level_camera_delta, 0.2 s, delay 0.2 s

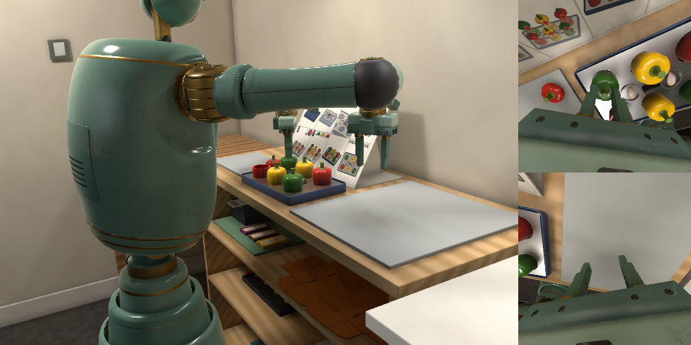R 260 312 1133, -1 100 0, 81 0 -58, 51. L 74 359 1480, 0 100 0, -14 0 -99, 26. Base. Camera 1244, -2 27 96, 100 6 0

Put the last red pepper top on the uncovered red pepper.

R500500500 L491467524500500500500 B500500500
